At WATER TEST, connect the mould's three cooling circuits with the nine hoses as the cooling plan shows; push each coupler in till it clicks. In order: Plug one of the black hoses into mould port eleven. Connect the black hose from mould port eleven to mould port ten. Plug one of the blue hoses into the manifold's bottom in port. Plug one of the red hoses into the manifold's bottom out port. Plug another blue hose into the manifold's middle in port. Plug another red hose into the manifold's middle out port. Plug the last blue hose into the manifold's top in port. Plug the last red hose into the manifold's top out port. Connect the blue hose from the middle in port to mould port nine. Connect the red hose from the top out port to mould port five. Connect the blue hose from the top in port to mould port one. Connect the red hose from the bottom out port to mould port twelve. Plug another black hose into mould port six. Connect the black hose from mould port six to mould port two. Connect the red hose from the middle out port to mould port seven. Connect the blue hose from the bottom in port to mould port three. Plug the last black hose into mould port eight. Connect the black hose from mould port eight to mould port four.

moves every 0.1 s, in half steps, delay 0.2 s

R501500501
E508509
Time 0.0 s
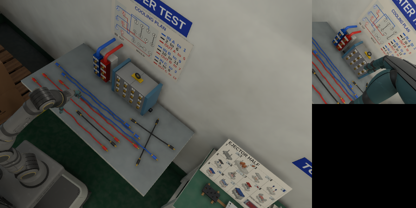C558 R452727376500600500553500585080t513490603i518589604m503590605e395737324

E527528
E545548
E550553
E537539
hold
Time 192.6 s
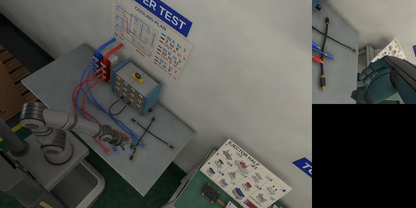C558 R526798351510597478596497529024t513521605i517558605m503558605e432711345

hold
hold
hold
hold
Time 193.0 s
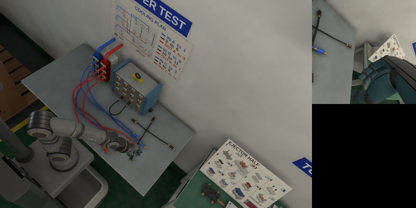C558 R529798347510597478596497529024t513521605i517558605m503558605e434711342

hold
hold
R508510512503512500500
R515520524504526502500
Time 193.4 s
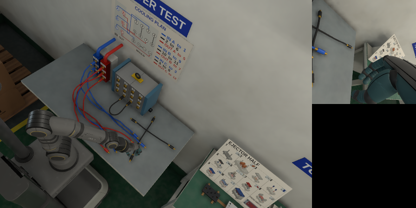C558 R529798347510597478596497529024t513521605i517558605m503558605e434711342

R519528532508540503500
R519532534510548502500
R520530536513558499500
R522530537516564496500
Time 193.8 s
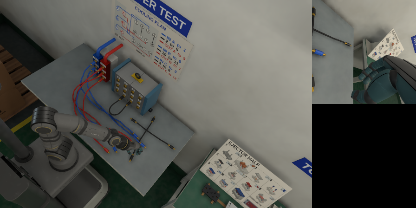C558 R531802351505598479599497513024t513521605i517558605m503558605e441711348

R525526537517568492500
R522526534516570490500
R520526533514572492500
R518526533513572490500
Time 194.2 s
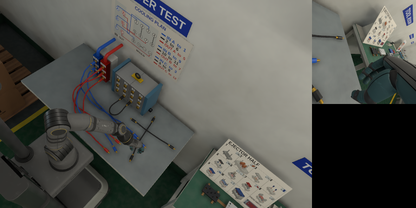C558 R535807357501599487596496474024t513521605i517558605m503558605e455712342

R516526531512570489500e592538489
R515526530510570488500
R513526529510570487500
R513526529509570486500
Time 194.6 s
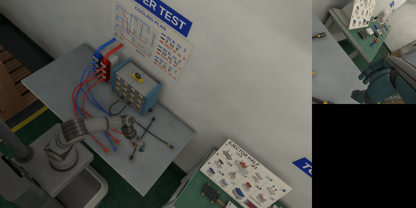C558 R538812363503600495575495435024t513521605i517558605m503558605e471718340

R515526530506570486500
R515526530505570485500
R515528533505570485500e561558535
R515528533502570484500e556562538
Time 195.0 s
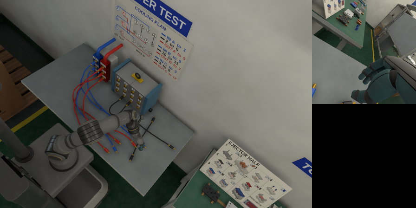C558 R540816369509600497540494409024t513521605i517558605m503558605e483727345

R515528533500570483500e553566544
R515530533499568484500e544568549
R513534531496566484500
R511538529496564487500e519562578
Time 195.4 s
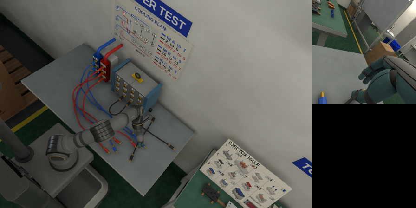C558 R543821374517598493497493400024t513521605i517558605m503558605e493738352

R511542526493562487500e493552606
R511542523493560487500e477556621
R512540521493552487500e476566606
R510540516496540490500e484568576
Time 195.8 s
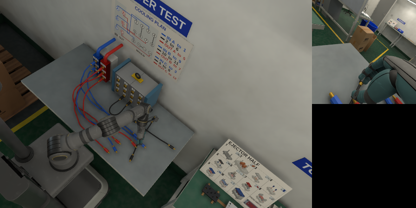C558 R545828378519596481457491410024t513521605i517558605m503558605e494749369

R505532509497524494500e492554546
R503520503
R501508501499504499500
hold
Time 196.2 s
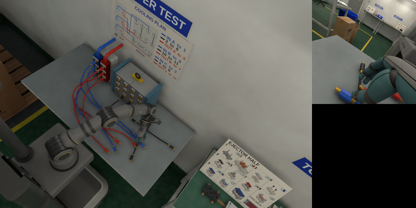C558 R547835381519595474437492423024t513521605i517558605m503558605e492759380

hold
hold
R500498497
R500500497
R503518497500496500500
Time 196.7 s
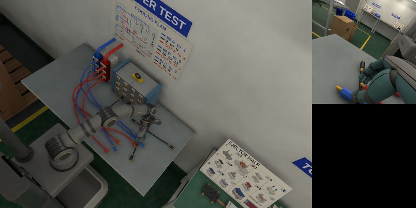C558 R547836381520594473437492423024t513521605i517558605m503558605e492760380

R504540496500494500500
R504550496500492500500
R503546497
R501536499
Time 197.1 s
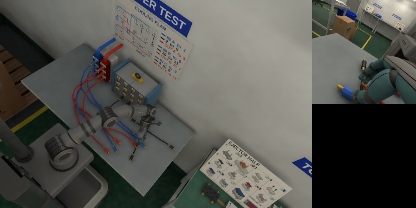C558 R547840381520594474438492422024t513521605i517558605m503558605e492763380

R500530500
R494520503
R490510507
R490502507
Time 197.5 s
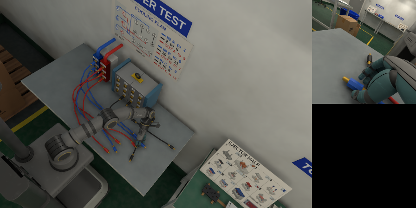C558 R547847380521594474440492421024t513521605i517558605m503558605e493767381

hold
hold
hold
Rt498500500
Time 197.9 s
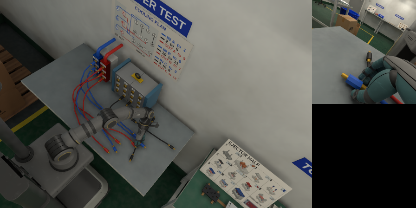C558 R546847381521594474440492421024t514521605i517558605m503558605e492766381

Rt498503500i500497500m500497500
Rt499505500i500494500m500495500
hold
Rt499505500i500494500m500494500
Rt499500500i500498500m500494500
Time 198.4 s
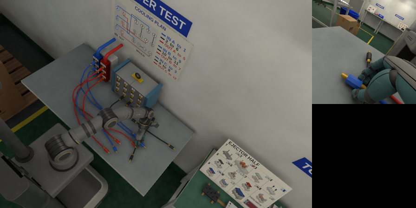C558 R546847381521594474440492421018t513524605i517553606m504556606e492766381

Ri500499499m500494499
Rt500500499m500492499
hold
Rm500493499
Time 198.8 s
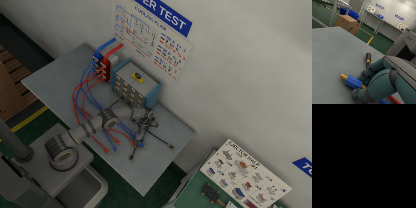C558 R546847381521594474440491421017t512524605i517552605m504554606e492766381

Ri500501500m500492499
hold
Rt501500500m500493499
Rm500492498
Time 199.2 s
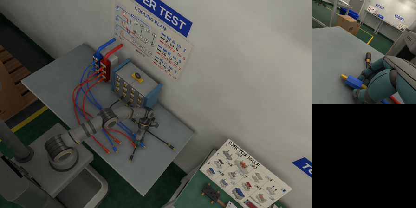C558 R546847381520594474440491421015t512524604i517553605m504550607e492766381

Rm500492498
Rm500492498
Rt500505499i500498499m500496498
Rt501513497i500493498m500494497
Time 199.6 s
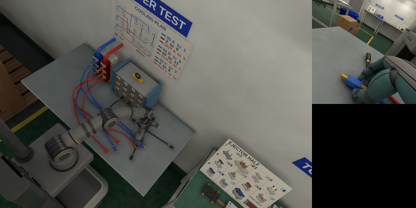C558 R546847381520594474440491421014t513523604i517554605m504548607e492766381

Rt502520493i500488496m500491495
Rt502520493i500488496m500490495
Ri499487496m500489495
Rt502519493m500490496
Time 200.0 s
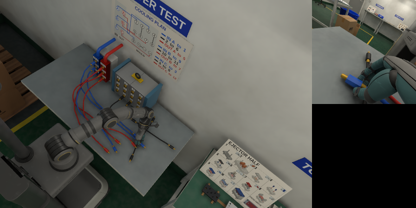C558 R546847381521594474440491421010t513527604i518552605m504548606e492766381

hold
Rt502520492m501490495
hold
hold
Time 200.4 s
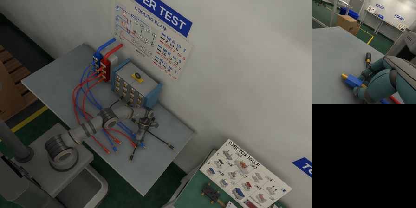C558 R546847381521594474440491421010t513527604i517552605m503547606e492766381

hold
R499488501503498500500
R494470503
R474450508501488499500t501517494i500488496m500490496
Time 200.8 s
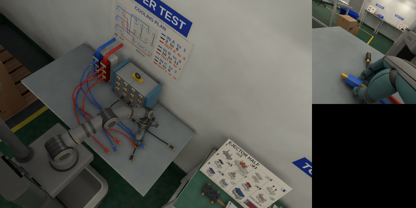C558 R546847381521594475440492421010t514527604i517552605m504547606e492765381

R453440514503476497500t501514496i500490497m500492497
R417442524506460494500e416372519
R390448530510446493500t501517494i499489496m500491496e388366519
R372460534510436493500t501520493i499487496m500490496e368374510
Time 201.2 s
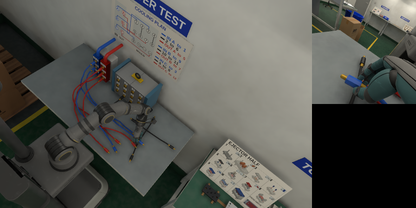C558 R539837384526595480451495413010t514526604i518551605m504546606e485749383

R368468535511430495500t501522492i499486495m500489495e366392496
R377474540513428496500e377414482
R391476546514428497500t502523491e393428469
R407478556514428500500e416444458
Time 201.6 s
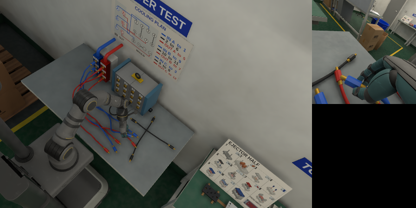C558 R516831391534594500490503401009t513526604i517551605m503545606e461729383

R418478565516428502500e437454455
R427478580514428503500
R434478593514428503500
R444484612513430505500
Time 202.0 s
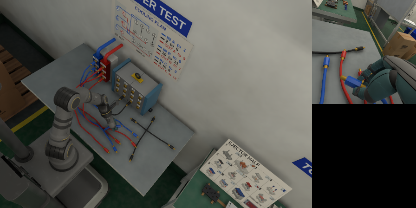C558 R501827403529593523534513407009t513526604i517551605m503545606e449720375

R453490628513436507500t501520493i500488495
R466500641510448507500t501517495i500490496m501492496
R478510645508462506500t501519494i499488496m501491496
R490526643506478503500t502522492i499487495m501490495
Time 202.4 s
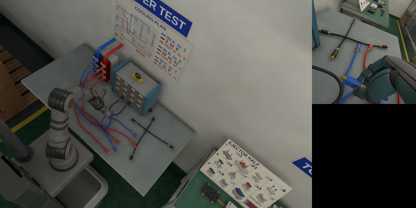C558 R491825425513591539567520429009t513526605i518550605m503545606e445719376

R498538634t502524491i499486495m501489495
R503544613
R505544589
R510534565
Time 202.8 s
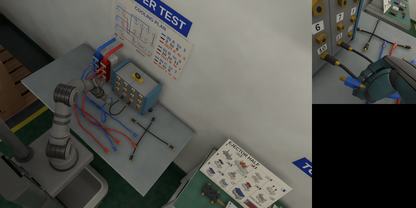C558 R489830450508591541574522436009t513526605i518550605m503545607e447730390

R513524548
R512512527
R508504512
Rt502518494i498489496m501492496
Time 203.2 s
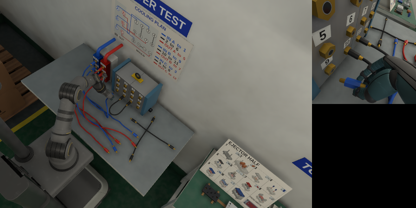C558 R490835460508591541574522436008t512526605i519550605m503544607e448739396

hold
hold
hold
hold
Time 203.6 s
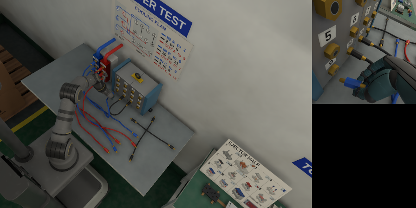C558 R491835460508591542574523436009t512526605i517550605m504544607e449739396

R503498497
hold
hold
hold
hold
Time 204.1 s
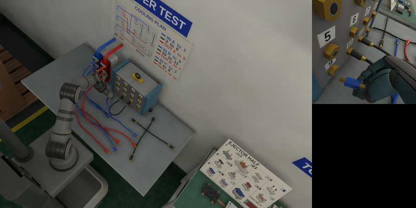C558 R491835460508590542574523436009t512526605i517550605m504544607e449739396

R501500499506504494500
R500502497513508490500
R497502497519512485500
R497502497519512485500
R499502499517514483500e452508507
